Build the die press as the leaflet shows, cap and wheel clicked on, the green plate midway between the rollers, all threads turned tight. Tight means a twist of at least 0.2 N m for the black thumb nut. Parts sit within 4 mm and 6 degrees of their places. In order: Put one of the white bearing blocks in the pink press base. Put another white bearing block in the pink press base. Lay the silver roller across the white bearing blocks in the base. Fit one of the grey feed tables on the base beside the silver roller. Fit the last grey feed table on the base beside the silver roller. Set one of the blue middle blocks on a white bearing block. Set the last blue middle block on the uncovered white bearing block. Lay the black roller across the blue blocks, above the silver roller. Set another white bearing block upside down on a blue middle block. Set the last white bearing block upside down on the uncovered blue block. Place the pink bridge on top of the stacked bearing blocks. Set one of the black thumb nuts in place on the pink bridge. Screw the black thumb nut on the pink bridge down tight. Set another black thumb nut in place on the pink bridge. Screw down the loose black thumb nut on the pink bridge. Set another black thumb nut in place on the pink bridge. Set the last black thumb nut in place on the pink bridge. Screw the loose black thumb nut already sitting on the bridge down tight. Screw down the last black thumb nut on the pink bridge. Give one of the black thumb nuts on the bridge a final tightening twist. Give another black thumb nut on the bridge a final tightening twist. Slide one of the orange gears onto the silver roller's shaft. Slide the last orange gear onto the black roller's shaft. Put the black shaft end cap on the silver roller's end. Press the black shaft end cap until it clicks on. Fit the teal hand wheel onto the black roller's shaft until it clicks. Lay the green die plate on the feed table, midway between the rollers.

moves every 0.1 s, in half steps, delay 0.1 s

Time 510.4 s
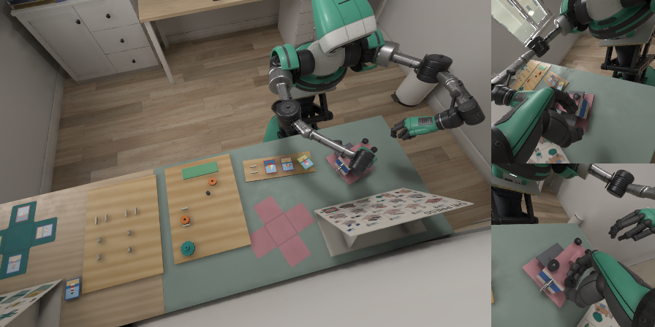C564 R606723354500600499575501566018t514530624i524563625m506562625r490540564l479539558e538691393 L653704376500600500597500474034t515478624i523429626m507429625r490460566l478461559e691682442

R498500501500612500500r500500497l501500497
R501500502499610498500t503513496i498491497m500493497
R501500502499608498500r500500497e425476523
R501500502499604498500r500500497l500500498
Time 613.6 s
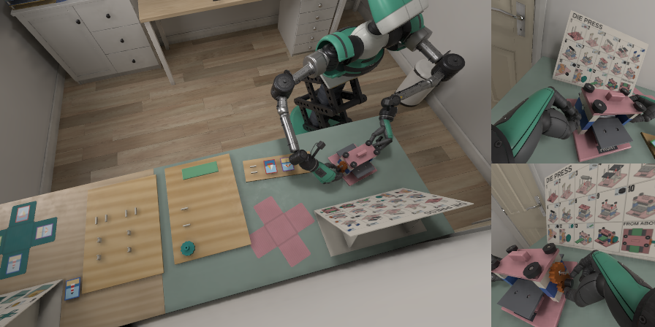C564 R597744354570561537547500412010t515530625i515566625m506543574r490540566l478539560e536700438 L637738382430557457447499585000t515460623i523452625m506451625r490459561l479459555e730704467

Rt499500500i500496500
Ri501496500
Ri501496500
R497500500t500505499i500498499
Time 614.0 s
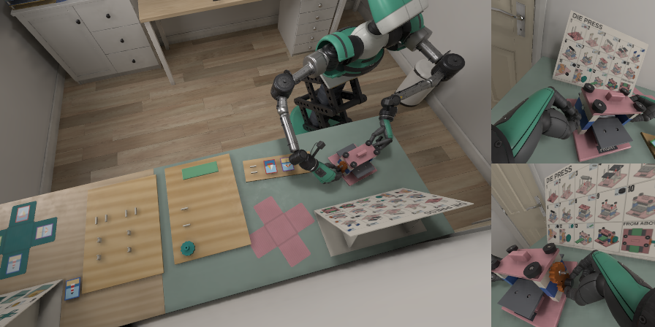C564 R597743355570561537547500412007t515531625i515562625m506543574r490540566l478539560e536700438 L637738382430557457447499585000t515460623i523452625m506451625r490459561l479459555e730704467

R496500498t501511497i501493497m500500498r500500498l501500498
R493500498t501516496i501488496m500500497r500500497
Rt501515495i502487496l501501497
R495498496m500500497r500500497l501500497
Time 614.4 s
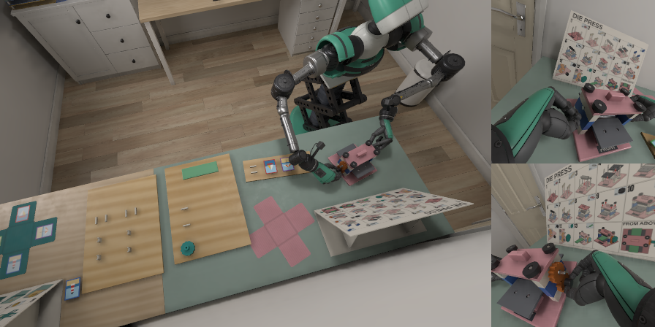C564 R596744354570561538547500412005t515532624i516561625m506544573r490540564l479539559e536700437 L637738382430557457447499585000t515460623i523452625m506451625r490459561l479459555e730704467

R496500498m500500497r500500497
Rm500500497r500500497l500500498
Rm500500497r500500497l500500498
hold
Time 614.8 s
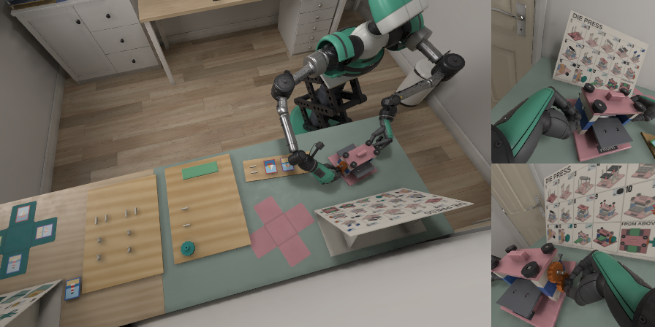C564 R596744354570561537547500412004t515533624i516560625m507544569r490540560l479540555e536700437 L637738382430557457447499585000t515460623i523452625m506451625r490459561l479459555e730704467

Rm500500497r500501497l500501498 Lt500496500
hold
Rm500500497l500501498
hold
R501500502m500501498r499501499l500501498 Li500501499
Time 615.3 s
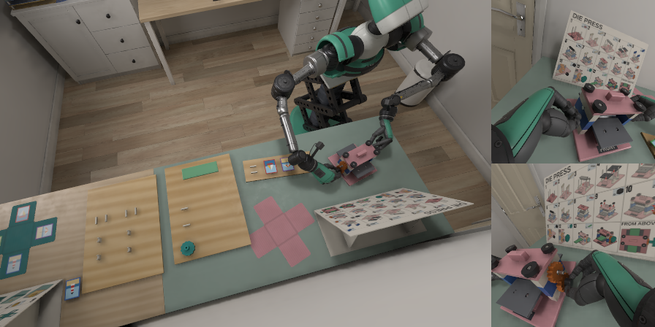C564 R596744354570561537547500412004t515533624i516560625m507544565r491541557l479541552e536700437 L637738382430557457447499585000t515460624i523451625m506451625r490459561l479459555e730704467

R505500504t500510497i501490497l500501499
Rt500503499i500497499m500500501r500501500l500500501
R504500502t500499500i500501500r501499501
Rt500499500i500501500 Li500499500
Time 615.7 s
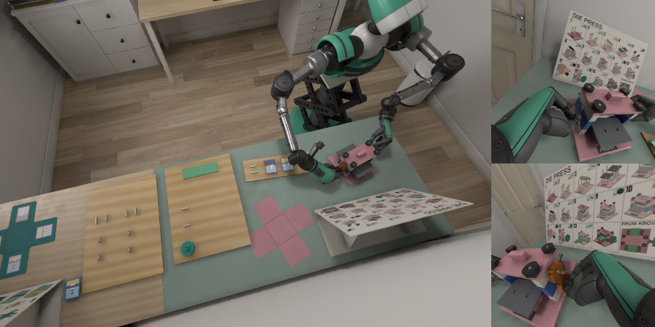C564 R596744354570561537547500412006t515532624i515561625m507544564r490542557l478541552e536700438 L637738382430557457447499585000t514460624i523452625m506451625r490459561l479459555e730704466

Rt500498500i500502500
Rt501498500i500502500 Ll500500501
Rt501494500i500506500m500500501r500500501l500499501 Lt500497498
Rt501494500i500506500m500500502r500499503l500500502
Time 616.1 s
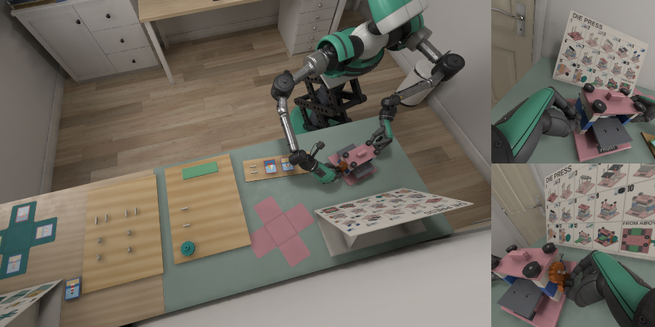C564 R597744354570561537547500412009t515530624i516564625m507544565r491541558l478541553e536700438 L637738382430557457447499585000t514460624i523452625m506451625r490459561l478459555e730704467

Rt500495500m500498504r499499506l500500503 Li501499500
Rm500500506l500500503
Rm499500506r499500503l500500503 Ll501500500
Rm499501505r500500502
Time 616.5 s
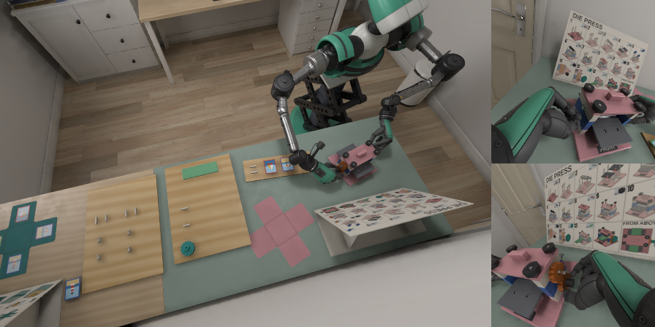C564 R597744354570561537547500412017t515524624i516569625m507543570r490540563l478540556e536700438 L637738382430557457447499585000t514460624i523453625m506451625r490458561l478459555e730704467

Rm500500502r500500502l500500502
Rm500500502
Rm500500501
Rt500502500i500498500l501499502 L503496500
Rt500505500i500496500 L515488496500504500500t500497499
Ri499496500r500500501l501499501 L528478494500508500500
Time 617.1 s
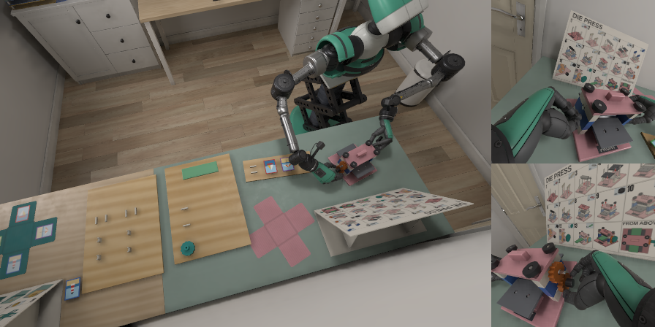C564 R597744354570561537547500412017t515524624i516569625m506543574r490540565l478540558e536700438 L637738382430557457447499585000t514460624i523453625m506451625r490458561l479459555e730704467

R502498503t499504500i499496500 L535474494502510499500
R505498504t500504500i500495500 L534476492502510499500
R505498504t500504500i501495500 L521484495500506500500
R505500504i501495500
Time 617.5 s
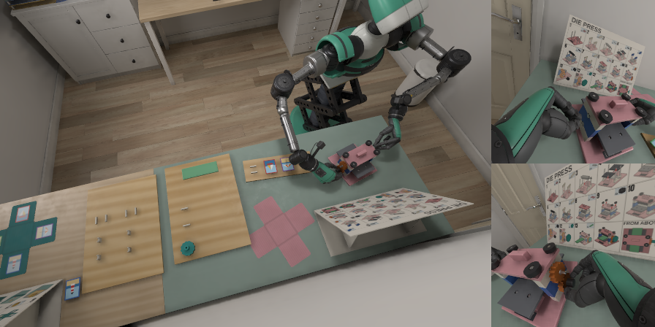C564 R597744355570561537547500412009t515530624i515564625m506543574r490540566l479539560e535700438 L644733381428558462453499588000t514461624i523453625m506451625r490458561l479459555e735700470

Rt500501500i500497500
Rt500505499i500493498m500500499r500501499l500500499
Rt501512496i502487495m500500497r500500497l500500497
Rt502517494i503483493
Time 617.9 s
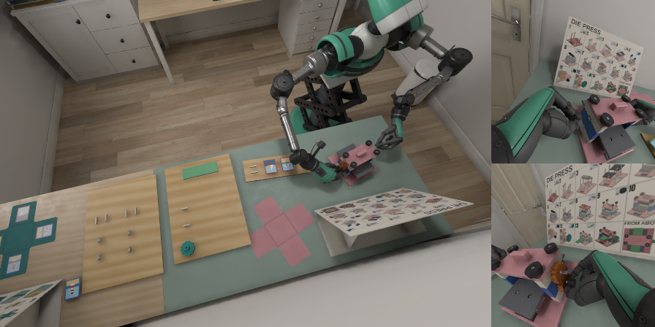C564 R597744355570561537547500412006t515531624i515562626m506543574r490540566l479539560e535700438 L644732380427557462453499589000t514461624i523453625m506451625r490458561l479459555e736700470

Rm500500497r500500497l501500497
Rt502516495i503483494m500500497r500500497l501501498
Rm500500497r500500497l501501498
Rm500500497r500500497l500500498
Rm500500497r500500497l500500498
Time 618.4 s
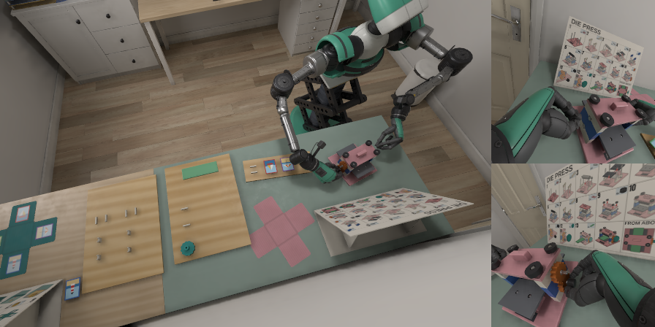C564 R597744355570561537547500412006t515532624i516562625m506544569r490540561l479540555e535700438 L644732380427557462453499588000t514461624i523453625m506451625r490458561l479459555e736700470

R502498503
Rm500500497r500501498l500501498
R504498502
Rm500500497r500501498l500501498
hold
Rr500501499
Rt501510497i502489496m500500502r500500501l500500501
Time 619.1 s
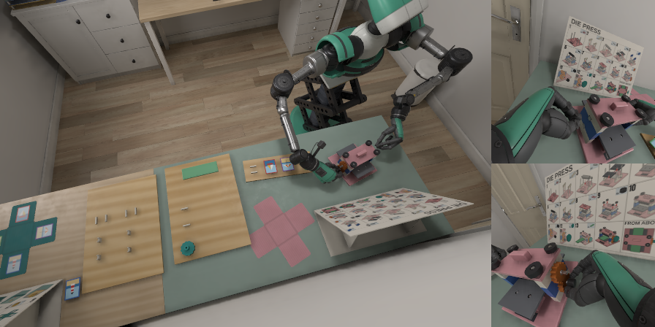C564 R597744355570561537547500412006t515532624i516562625m506544563r490541557l478541551e535700438 L644732380427557462453499588000t514461624i523453625m506451625r490458561l479459555e736700470

Rt500500499i500499499m500500504r500500506l501498505
Rt500493500i500507500m500500509r500499505
Rt500492500i499508500l500498506
R502498503t500491501i499509501r500500502
Rt500495500i499506500m500500502r500500502l500500503
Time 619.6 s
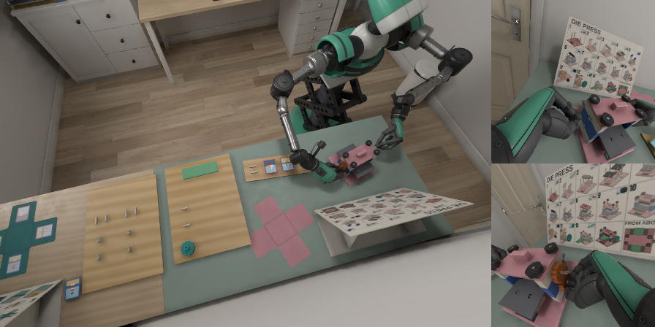C564 R598744355570561537547500412013t515527624i515566625m506543571r491540562l479539556e535700438 L644732380427557462453499588000t514461624i523453625m506451625r490458561l479459555e736700470

Rt500499500m500500502
Ri500499500r500500502
Rr500500502
hold
Ri500498500
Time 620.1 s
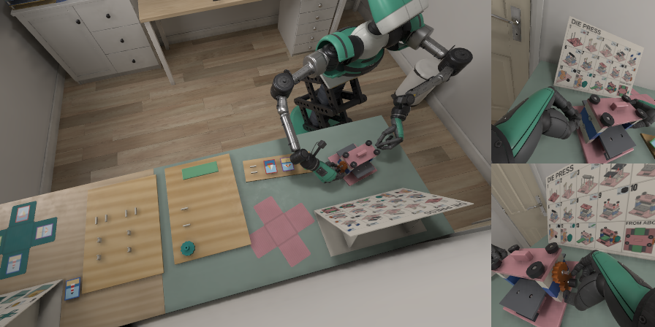C564 R598744355570561537547500412019t515523624i515571626m506544574r491540565l479539559e535700438 L644732380427557462453499588000t514461624i523453625m506451625r490458561l479459555e736700470

Ri500499500
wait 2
R496496498 L517496500502500496500t500499500i501496501m500499500
R491488494 L536492498504500492500t500506501i502489502m500491501r500500502l500501501e516472511
R483472490 L564484495506498488500t500514501i501480502m501484501l501502503e528458521
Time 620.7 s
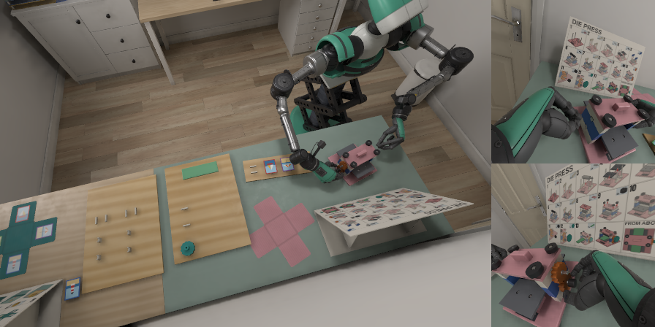C564 R597743355570561537547500412019t515523624i515570626m506544574r491540565l479539559e535700438 L647732380428559463453499588000t514461624i523452625m506450625r490458561l479459555e736699470

R477456489 L585478494509498486500t500516501i501482501m500481501e534450529
R481434491 L600474493510498483500t500511500i500485499m500487500r500500502l500501503e537450537
R487412492 L607472493510498480500r500500502e530448537
R495400496 L607470493510498480500e527456537
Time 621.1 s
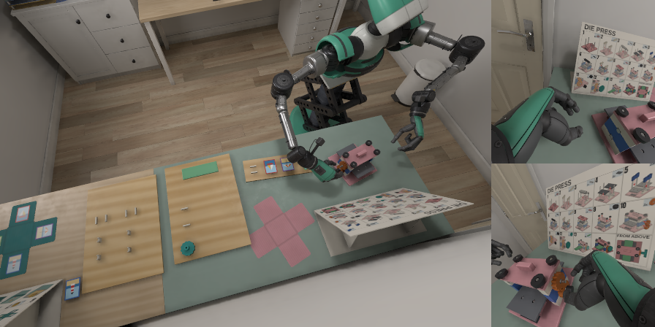C564 R593732353570561537547500412019t515523624i515570626m506544574r491540565l479539559e535699438 L666728379436569466452499588029t514476625i524433626m507431625r490459564l479461559e743690476

R498396501 L607472493511498482500r500501501e522462533
R500396500 L607476493513498480500t501500500i499500499r500501501
R502392499 L607472493512498479500
R509402508500498503500 L607474493510498480500
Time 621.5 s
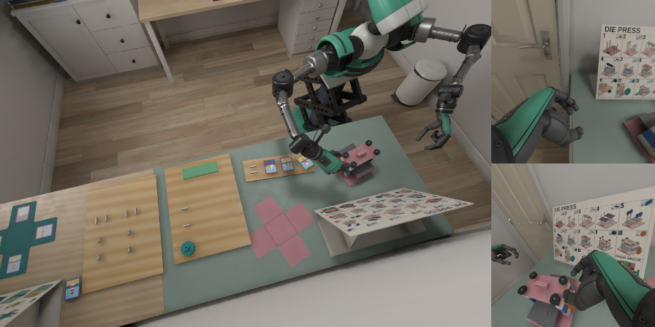C564 R593712353570561537547500412019t515523624i515570626m506544574r491540565l479539559e536696438 L686723378446578470450499587031t514477624i524430626m507430625r490459565l478461559e748681484

R519416519496500508500 L606474491510498480500r500500501
R539442536492500513500 L604474493511496482500e504484512
R558464552490500520500 L604474493511496482500e500484507
R572482566487500527500 L605472494512498479500e498486504
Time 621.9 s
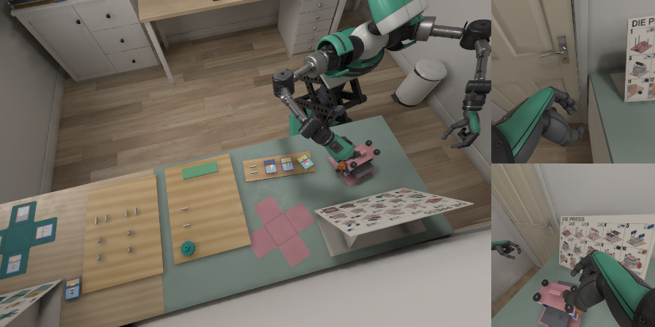C564 R599694358565568535547500412019t515523624i515570626m506544574r491540565l479539559e536693437 L712717376459588477448499586031t515477624i523430625m507430625r490460566l478461560e750679488

R579492573484502529500 L605476494512498479500
R582494574483502530500 L601476492510498480500
R580496575485500531500 L592478494509498481500
R582498574485500531500 L569482496508498487500
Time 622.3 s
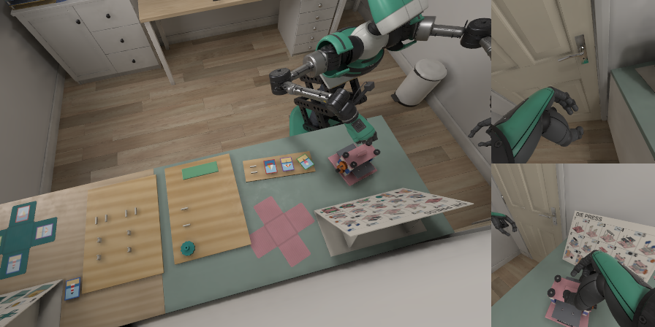C564 R615693373548584525545500411019t515523624i515570626m506544574r491540565l479539559e533694441 L735712375473595484447499585031t515477624i523430625m507430625r490460566l478461560e750677487

R578504572486502528500e517480480 L545488497504498492500
R565514561488500524500e515482484 L522494499501498494500
R547526547491500519500e513488488
R527534527496500511500e505498494 L500502500
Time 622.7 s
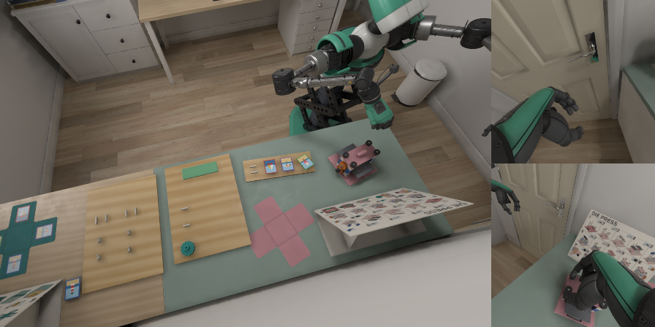C564 R629695386531594515545500411019t515523624i515570626m506544574r491540565l479539559e536690437 L744710374478597486446500584031t515477624i523430625m507430625r490460566l478461560e748676486

R512530509
R503516500
R498506501500500500500
L498498501
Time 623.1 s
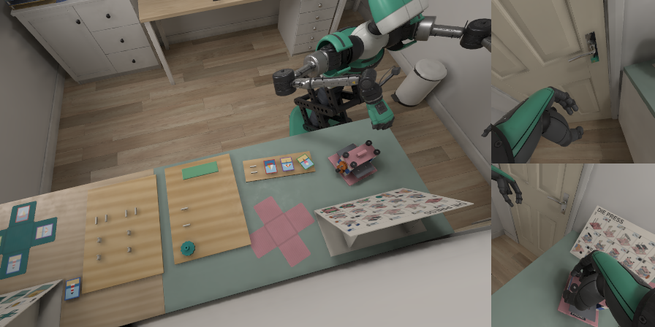C564 R632701388528595514544500410019t515523624i515570626m506544574r491540565l479539559e537690437 L744710374479597486446500584031t515477624i523430625m507430625r490460566l478461560e748676486

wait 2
R500498500
B500498500
B500495499
B500491499
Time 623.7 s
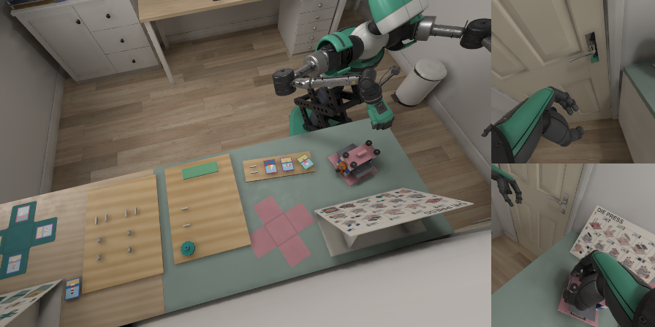C564 R632700389527595514544500410019t515523624i515570626m506544574r491540565l479539559e536690437 L744710374478597486446500584031t515477624i523430625m507430625r490460566l478461560e748676486

B499487498
B499483498
B499479498
B499476497
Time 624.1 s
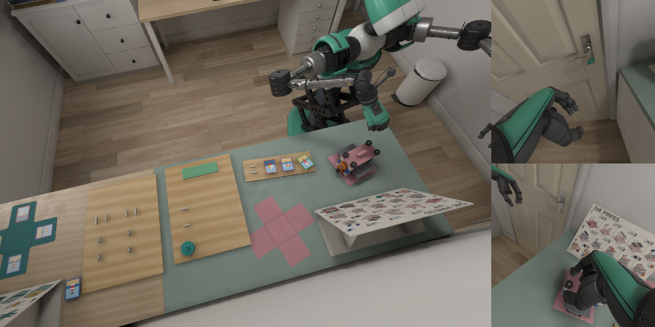C564 R626700386527595514544500410019t515523624i515570626m506544574r491540565l479539559e531690435 L738710371478597486447500585031t515477624i523430625m507430625r490460566l478461560e743676483

B498472496
B498469496
B498466496
B498463495
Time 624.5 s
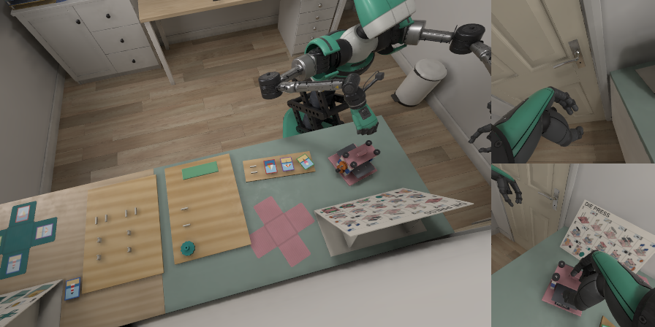C564 R614700382528595513543500410019t515523624i515570626m506544574r491540565l479539559e520690431 L726710366478597486447500585031t515477624i523430625m507430625r490460566l478461560e732676477

B497459495
B497456495
R497500500 B497454494
B497451493
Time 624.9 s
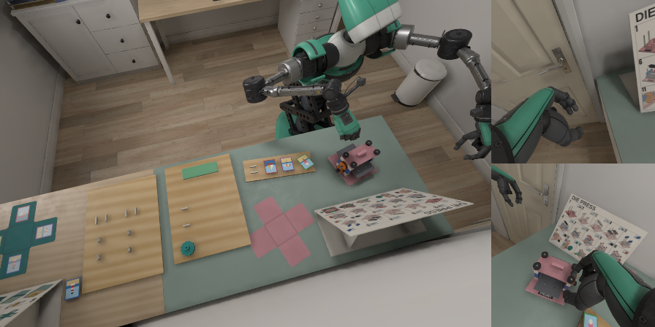C564 R596700376528595513542500409019t515523624i515570626m506544574r491540565l479539559e502690427 L708710358478597487449500586031t515477624i523430625m507430625r490460566l478461560e715676469

B497448493
B497446493
B497444493
B496442493
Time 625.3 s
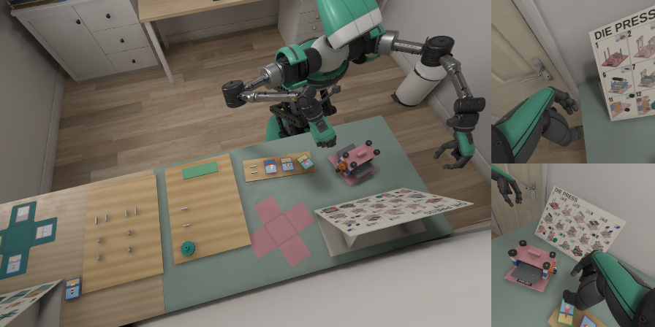C564 R572701368528595512540500408019t515523624i515570626m506544574r491540565l479539559e480690421 L684710348478597487450500587031t515477624i523430625m507430625r490460566l478461560e693676459

B496441493
B496440492
B496438492
B496436492
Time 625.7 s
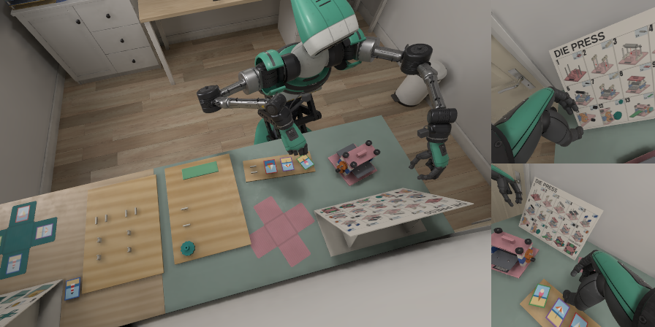C564 R545700360528595512538500407019t515523624i515570626m506544574r491540565l479539559e454690415 L656710337478597487452500588031t515477624i523430625m507430625r490460566l478461560e668676448

B496436492
B496435492
B496435492
B496435492
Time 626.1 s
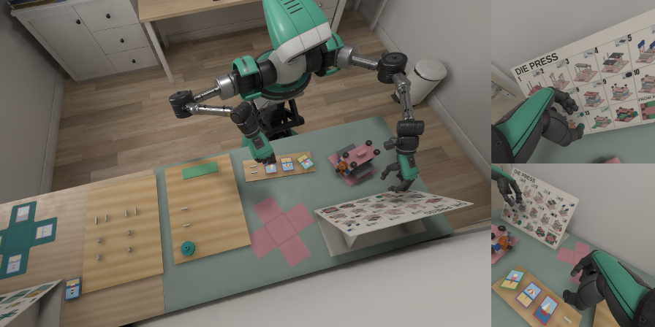C564 R515701351529595511535500406019t515523624i515570626m506544574r491540565l479539559e426690408 L625710326477597488455500589031t515477624i523430625m507430625r490460566l478461560e641676437

B496435491
B496435491
B496435492
B496436492
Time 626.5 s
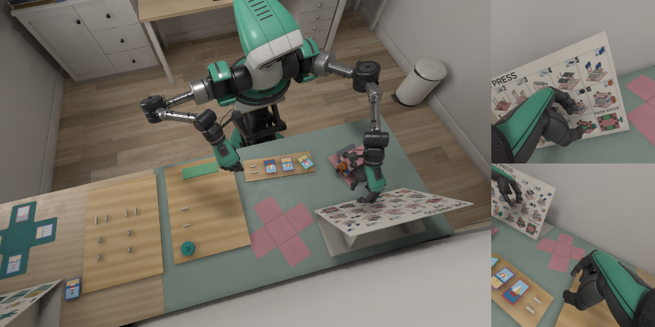C564 R485701344529595510533500406019t515523624i515570626m506544574r491540565l479539559e397690403 L594710316477597489457500590031t515477624i523430625m507430625r490460566l478461560e612676426

B496437492
B496438492
B496439492
B496441492
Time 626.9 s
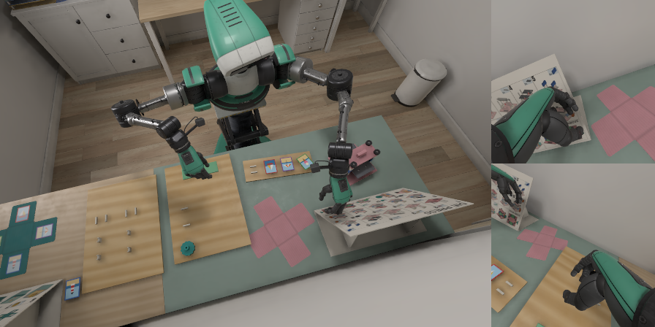C564 R459701338529595510531500405019t515523624i515570626m506544574r491540565l479539559e368690398 L568710307477597489459500591031t515477624i523430625m507430625r490460566l478461560e584676416

B497443493
B497445493
B497447493
B497450494
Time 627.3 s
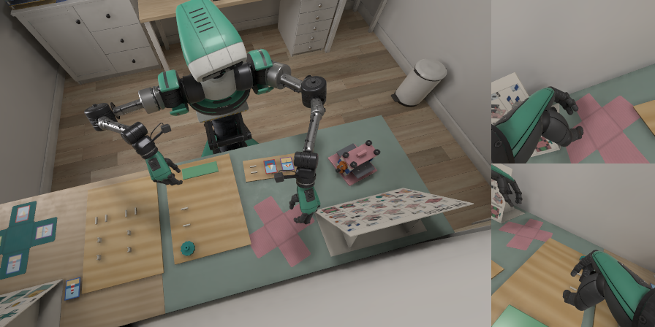C564 R428701331530595509529500404019t515523624i515570626m506544574r491540565l479539559e342690395 L536710298477597490461500592031t515477624i523430625m507430625r490460566l478461560e559676407

B497452494
B497455494
B497458494
B498461495
